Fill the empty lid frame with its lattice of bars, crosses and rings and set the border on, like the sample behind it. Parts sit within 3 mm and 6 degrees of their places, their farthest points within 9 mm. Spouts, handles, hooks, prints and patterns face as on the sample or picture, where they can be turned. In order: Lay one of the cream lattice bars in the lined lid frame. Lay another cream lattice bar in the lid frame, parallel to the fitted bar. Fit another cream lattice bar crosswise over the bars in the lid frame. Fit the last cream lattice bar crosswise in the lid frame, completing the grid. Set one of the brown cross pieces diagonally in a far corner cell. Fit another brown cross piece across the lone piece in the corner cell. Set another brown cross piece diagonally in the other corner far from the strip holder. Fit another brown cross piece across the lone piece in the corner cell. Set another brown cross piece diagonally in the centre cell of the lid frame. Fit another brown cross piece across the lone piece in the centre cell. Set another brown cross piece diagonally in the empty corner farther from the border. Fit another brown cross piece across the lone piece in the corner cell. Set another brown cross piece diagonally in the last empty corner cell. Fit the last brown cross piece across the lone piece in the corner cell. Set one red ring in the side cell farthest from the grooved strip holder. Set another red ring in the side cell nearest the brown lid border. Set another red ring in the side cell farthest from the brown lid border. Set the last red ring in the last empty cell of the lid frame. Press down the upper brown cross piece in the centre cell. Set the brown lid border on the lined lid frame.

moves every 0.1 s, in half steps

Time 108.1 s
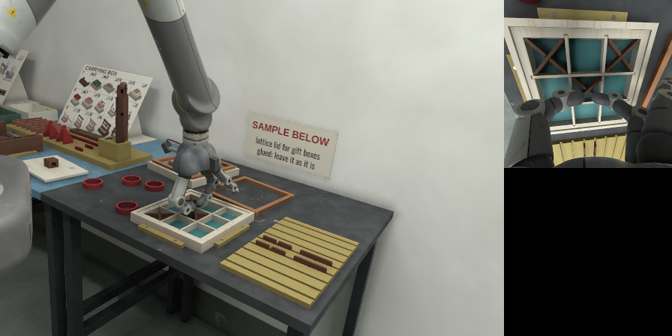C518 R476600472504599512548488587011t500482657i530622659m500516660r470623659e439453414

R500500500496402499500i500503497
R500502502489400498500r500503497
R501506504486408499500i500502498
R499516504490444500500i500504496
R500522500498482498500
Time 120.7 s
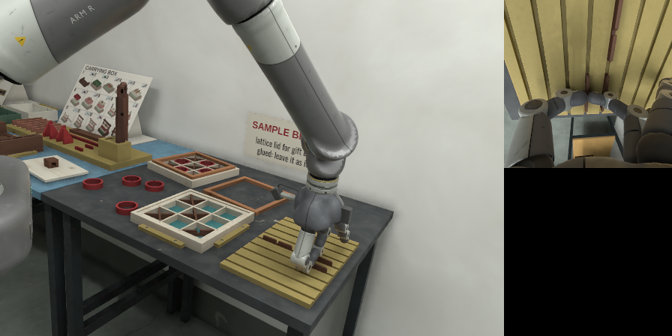C518 R543605429505599509552490585000t500487657i530621660m500509660r470621660e473470392

Rt500503499i500492506m500496498r500492506
Ri500492506r500492506
R498496500t500502499i500492506m500497499r500492506
R496490501i500492505r500492505
R491482504500504500500i500495503r500495503
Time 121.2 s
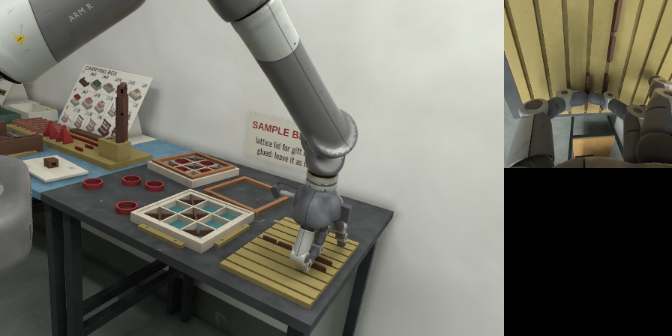C518 R543603429505599509552490585000t500487657i530608670m500509659r470608670e472469392

R479474508500508500500
R464470513498514500500i500497501r500497501
R443470519498522500500
R425474524498528502500
R410484529496532503500
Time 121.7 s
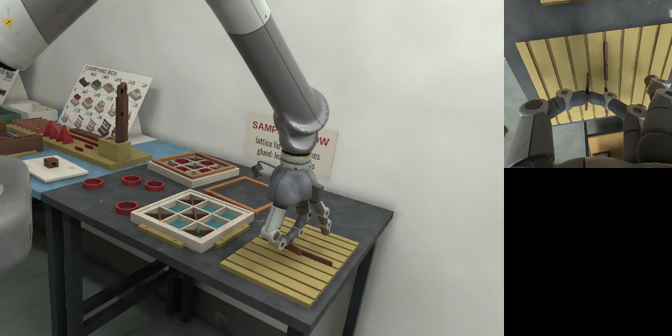C518 R528596434506600507568491573000t500487657i530604671m500508659r470604671e462460395

R402494533496534503500
R399500535497536505500
R398500533499538504500
R400500533499538504500
R400500533499536504500
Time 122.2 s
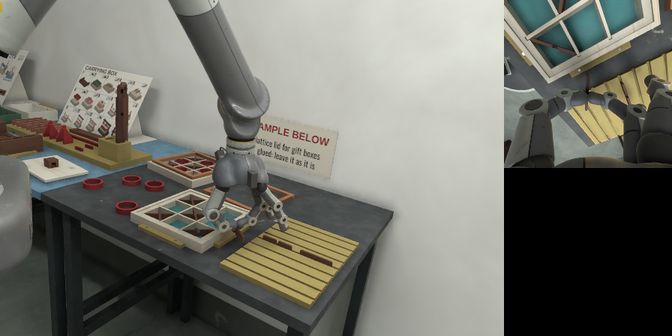C518 R500596443505600503589494545000t500487657i530604671m500508659r470604671e445452404

R410500531498532502500
R424502527498528502500i500501500r500501500
R443506521499522504500
R458512514499516504500
R475514507498508502500
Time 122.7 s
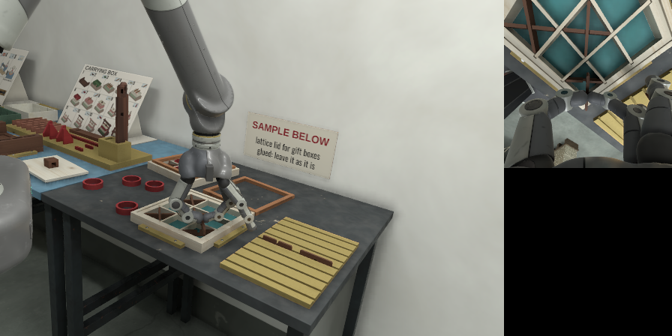C518 R483597449504600501597496524000t500487657i530605671m500508659r470605671e435449409

R487512505500504500500
R494506503
R498502500
hold
hold
R501504506490500500500
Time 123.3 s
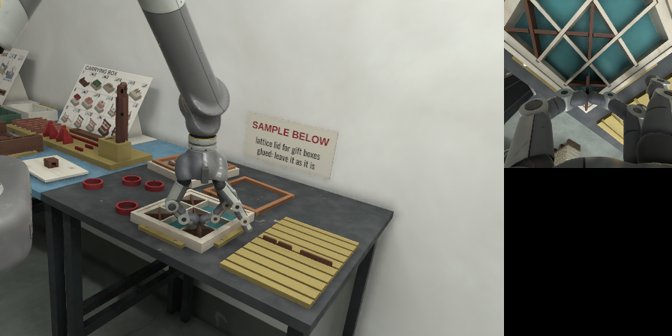C518 R482599449504600501597496523000t500487657i530605671m500508659r470605671e435450410

R500506512482500499500
R499508514481500497500
R500506508487500498500
R498504502
R498506502500500500500
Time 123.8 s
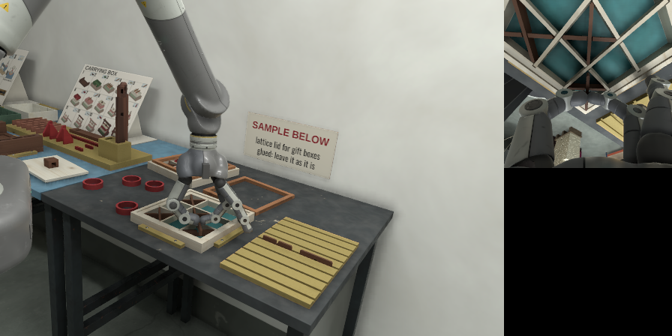C518 R482600451505599489597498523000t500487657i530606671m500508659r470605671e433454418

R498506500506500499500
R500508500508500499500
R500510498509498496500
R500510498511498492500
R500510498508498490500
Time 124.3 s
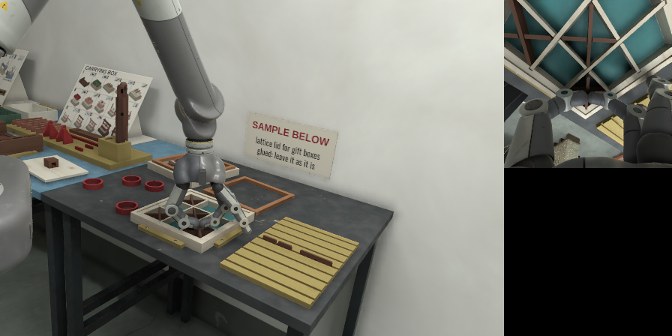C518 R482602451509600496597492523000t500487657i530606670m500509659r470605671e433452417

R498508498505500493500
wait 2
R500502500
hold
Rm500498499
R500500500t500501500i500499500m500499500
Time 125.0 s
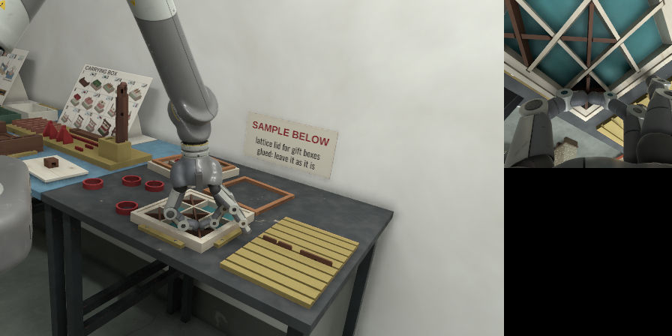C518 R482603451512599499597489523000t500487657i530606670m500509659r470605671e432452417

R500498500500498500500t500499500i500501500m500501500
R500488500500494500500t500497500i500501500m500502500
R500480498500484500500t500496500i500500501m500504500
R500484498500450500500t500495500i500507495m500507500r500509494
R502492498502418502500i500511492r500514490
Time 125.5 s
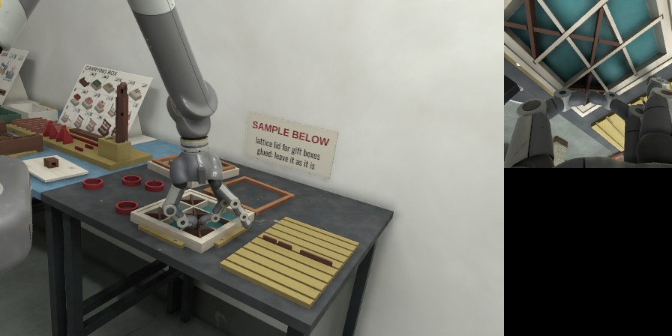C518 R481600451512599501591488541005t500484657i530608670m500512660r470606670e432450412

R502498500503406504500r500515490
R502500498503404504500i500511491r500511492
R500500500501406504500r500507495
R500500500501406504500i500506495
R502502500494404503500r500502498
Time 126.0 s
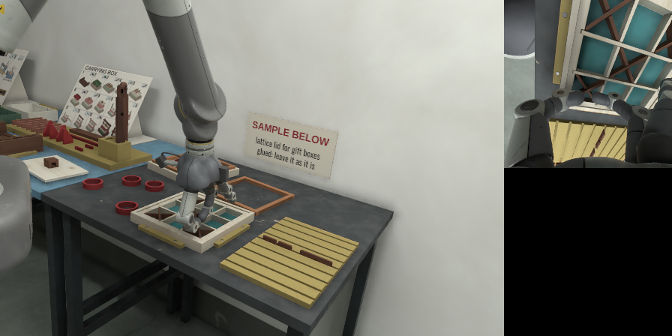C518 R481600451504599510524489597011t500482657i530623658m500516660r470623658e445450399

R502504500488406502500t500500501
R501512504490436502500r500503497
R500522502496476503500
R500520498
R500514498
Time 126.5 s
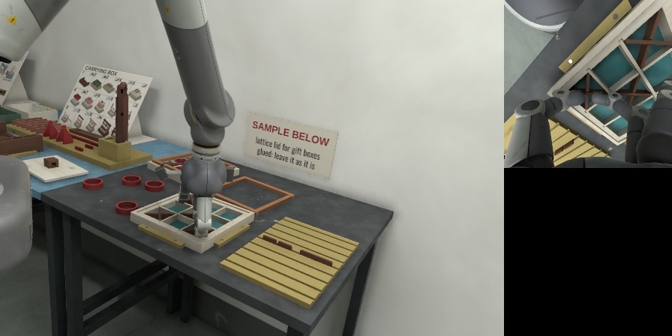C518 R482603451499600505477495597011t500482657i530625657m500516660r470622659e452454399

R500510500t500499501
R500510500500500500500t500498502
Rm500500501
Rt500497503
hold
Rt500496503m500501501
Rt500494504m500502501
R498502500m500503501
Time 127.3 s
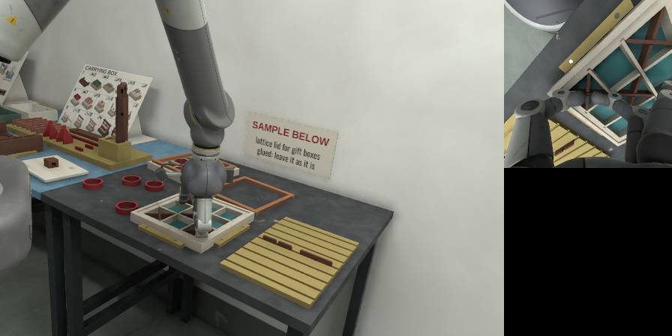C518 R482604451499600504477496597010t500483656i530625657m500516659r470622659e452455399

R498494500t500493505
R500488498
R502486498
R504484499500502500500t500500499m500499500
R508482500500504500500t500503498
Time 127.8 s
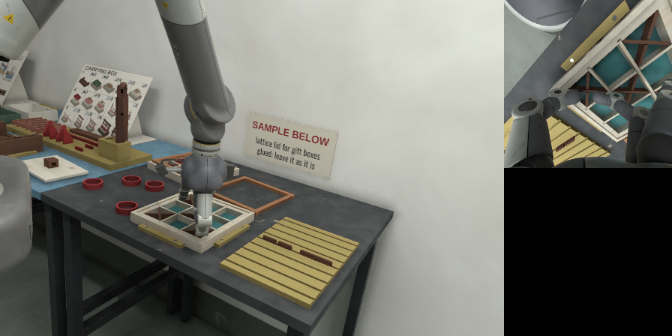C518 R482601451499600504477496597019t500476660i530625657m500519660r470622659e451453398

R522482500500512500500t500503498
R540482497502520500500
R562486496502530500500
R584492494504542501500t500501499
R600498493504550501500
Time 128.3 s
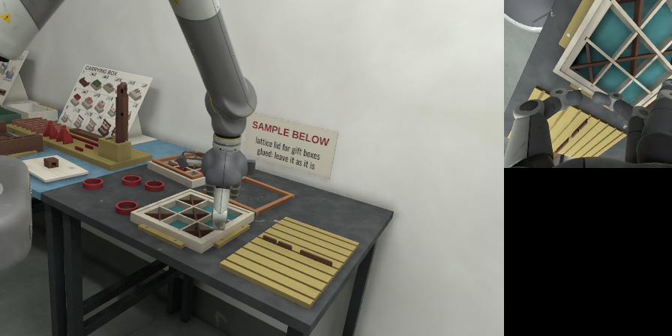C518 R495597451500600506501494600015t500479658i530625657m500518660r470622659e453454396

R612502491504554499500
R606508492504552497500
R594516492504546497500
R573520497504536497500
R552520496502526498500
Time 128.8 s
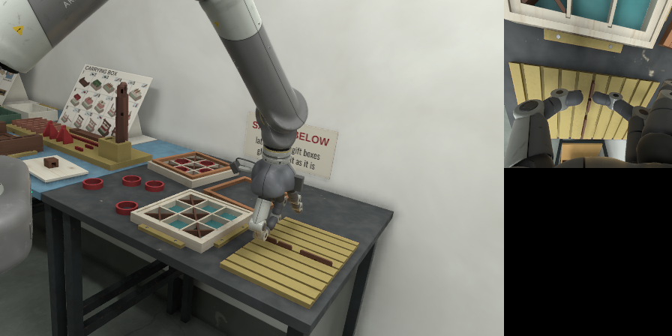C518 R522600449503600509544491589014t500480658i530625657m500518660r470622659e463463398

R532518498502516498500
R518514499502510498500
R508508499
hold
hold
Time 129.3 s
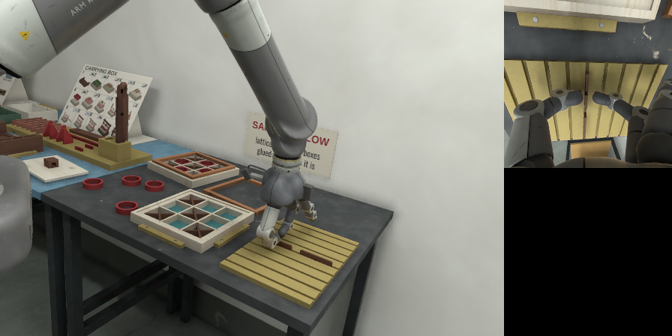C518 R527603449505599509552490585014t500480658i530625657m500518660r470622659e466466400

hold
R500504500t500502500m500497500r500502498
R498510500t500505500m500495500
R498510500m500495500
R500506500t500504500m500495500r500503497
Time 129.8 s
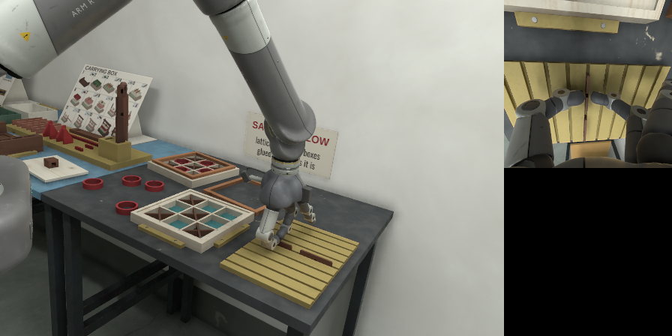C518 R527604449505599509552490585007t500483658i530625657m500514660r470621660e467466400

Rt500504500m500495500
Rt500504500m500495500
R500500500t500504500m500496500
Rt500504500m500497500
Rt500500499m500497498
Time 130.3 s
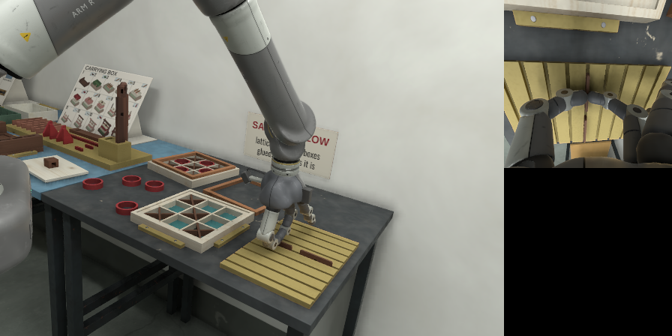C518 R527605449505599509552490585000t500487658i530625657m500509661r470621661e467467400

Rt500501498i500496503m500495496r500499500
Ri500492507r500496503
R500498500t500503498m500495498r500495504
R500496500t500503499i500492506m500496499r500498502
R498490502500498498500t500502499i500496503m500497499r500501499
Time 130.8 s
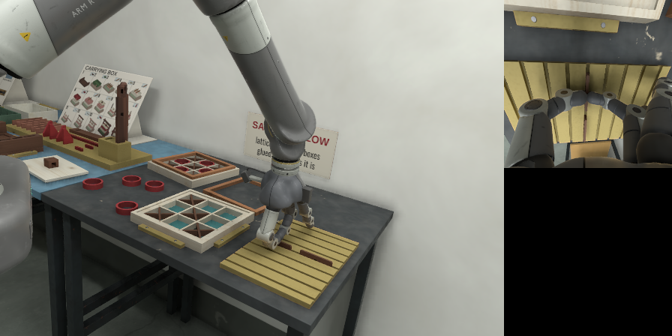C518 R527604449505599509552490585000t500487658i530617664m500508660r470613667e467466400

R493482507500494500500i500499501r500503498
R483474517500488500500i500498501r500503498
R475472527498480500500i500499501r500500499
R459472542496466503500i500500499r500501499
R448474557496456503500i500499500
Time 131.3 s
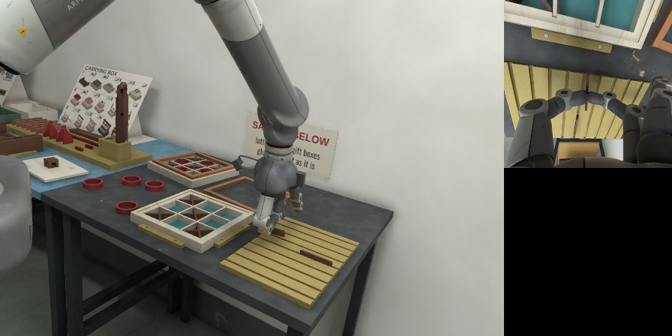C518 R522598453504600509541490591000t500487658i530614666m500508660r470613666e463463401

R437484567496450501500i500501499
R432494572494446501500
R436500569494448501500
R446502559496454501500m500496498
R459508542498466500500i500503498r500502498
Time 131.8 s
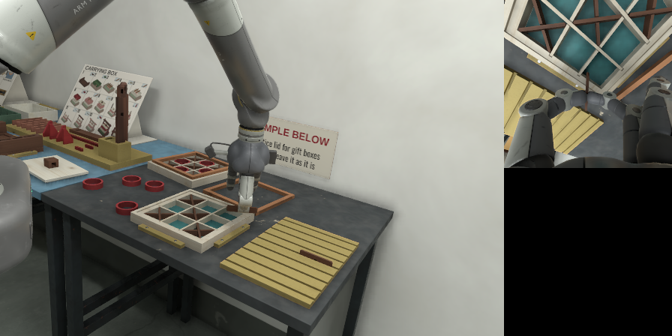C518 R504596473500600505490495599000t500487658i530612667m500508660r470613667e460464408

R469512532498476500500
R483514519498486500500t500503499i500502499r500502498
R490512510500492500500t500502499i500501499m500497498
Ri500501499r500506495
Rr500507495
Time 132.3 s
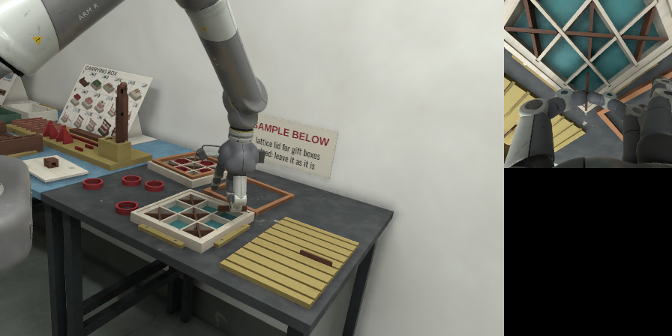C518 R499599477499600503476497597000t500487658i530614666m500508660r470609670e460466411

Ri500499500
hold
R498500500i500498501
R492502501497500493500i500497502r500503497
R488504502493500485500
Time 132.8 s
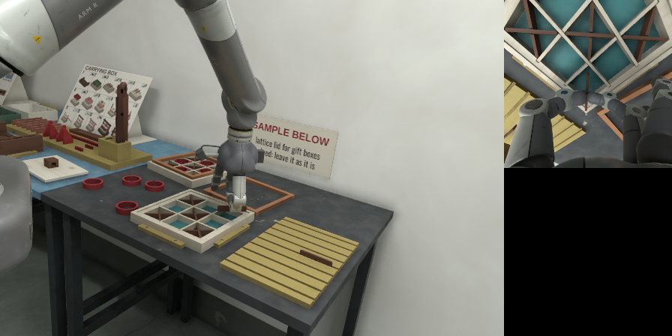C518 R499599477501600503477498597000t500487658i530612667m500508660r470614666e458465412

R488504502495502485500
R491506498498502490500
R495506497
R498506498
R498506500499498504500
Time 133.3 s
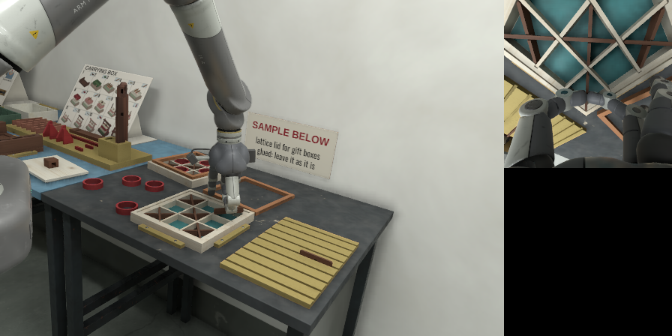C518 R497600477509600500478502597000t500487658i530610668m500508660r470611668e454464415

R500506500500498508500
R502508500500500508500
R502510500501500508500
R502510502501500506500
R502508500501500504500
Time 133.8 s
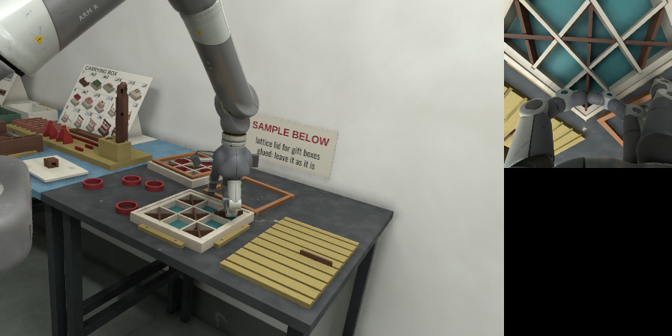C518 R497603478502600500477500597000t500487658i530611668m500508660r470611668e458467415

hold
hold
hold
Rt500501499m500498499r500503498
Rt500501500m500499500r500501500
Rt500498500m500502500
